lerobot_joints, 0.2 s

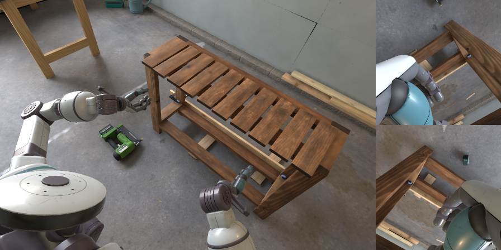R joints 102 65 -39 134 47 -84 -125, 807 -315 767, 100 0 -1, -1 0 -100, 35, tips 22 31 153, 30 86 154, 6 86 154. L joints 100 64 -36 134 47 -86 -126, 804 313 769, 100 0 -1, 1 0 100, 36, tips 21 -30 153, 30 -86 154, 6 -86 155. Torso joints 13. Base. Camera 337 -342 1585, 47 36 -80, 67 -74 6
{"right_j1.pos": 101.8, "right_j2.pos": 65.4, "right_j3.pos": -38.5, "right_j4.pos": 133.9, "right_j5.pos": 46.9, "right_j6.pos": -84.0, "right_j7.pos": -124.8, "right_grip.pos": 30, "right_thumb_x.pos": 21.7, "right_thumb_y.pos": 30.5, "right_thumb_z.pos": 152.7, "right_index_x.pos": 30.1, "right_index_y.pos": 86.4, "right_index_z.pos": 154.1, "right_middle_x.pos": 6.0, "right_middle_y.pos": 85.9, "right_middle_z.pos": 154.0, "left_j1.pos": 100.3, "left_j2.pos": 64.2, "left_j3.pos": -35.9, "left_j4.pos": 134.1, "left_j5.pos": 47.1, "left_j6.pos": -85.5, "left_j7.pos": -125.6, "left_grip.pos": 30, "left_thumb_x.pos": 21.4, "left_thumb_y.pos": -30.0, "left_thumb_z.pos": 152.9, "left_index_x.pos": 29.5, "left_index_y.pos": -85.9, "left_index_z.pos": 154.4, "left_middle_x.pos": 5.5, "left_middle_y.pos": -86.2, "left_middle_z.pos": 154.6, "t1.pos": 13.4, "forward.pos": 0.0, "left.pos": 0.0, "turn_left.pos": 0.0}

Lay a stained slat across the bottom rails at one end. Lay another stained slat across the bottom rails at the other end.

{"right_j1.pos": 100.2, "right_j2.pos": 69.8, "right_j3.pos": -36.4, "right_j4.pos": 128.6, "right_j5.pos": 50.7, "right_j6.pos": -77.2, "right_j7.pos": -130.2, "right_grip.pos": 30, "right_thumb_x.pos": 21.8, "right_thumb_y.pos": 30.2, "right_thumb_z.pos": 152.8, "right_index_x.pos": 30.1, "right_index_y.pos": 86.6, "right_index_z.pos": 154.1, "right_middle_x.pos": 6.0, "right_middle_y.pos": 85.8, "right_middle_z.pos": 154.0, "left_j1.pos": 98.1, "left_j2.pos": 69.1, "left_j3.pos": -33.5, "left_j4.pos": 129.3, "left_j5.pos": 50.2, "left_j6.pos": -78.1, "left_j7.pos": -130.6, "left_grip.pos": 30, "left_thumb_x.pos": 21.4, "left_thumb_y.pos": -29.6, "left_thumb_z.pos": 153.2, "left_index_x.pos": 29.5, "left_index_y.pos": -86.0, "left_index_z.pos": 154.4, "left_middle_x.pos": 5.5, "left_middle_y.pos": -85.5, "left_middle_z.pos": 154.1, "t1.pos": 13.4, "forward.pos": 0.1, "left.pos": 0.0, "turn_left.pos": 0.0}
